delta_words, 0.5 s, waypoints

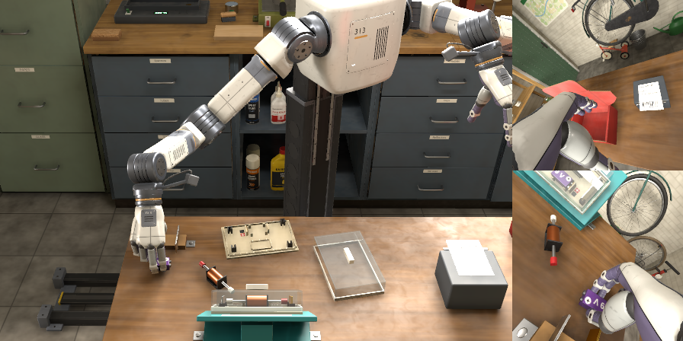R -227 991 1051, 0 100 0, 8 0 -100, 21, tips 15 29 124, 24 66 125, 6 66 125, -10 41 64, -21 39 57. L 526 706 1175, 0 100 0, -51 0 86, 96, tips 15 12 123, 21 -106 124, 4 -106 125, -13 -107 122, -28 -104 102. Base. Camera 1009, 0 57 82, 100 0 0

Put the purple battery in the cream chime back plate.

R right 12 up 34 away 6 cw 12 close 15t502520493i498489497m500492497r500500495l501500497 L right 0 B500500500
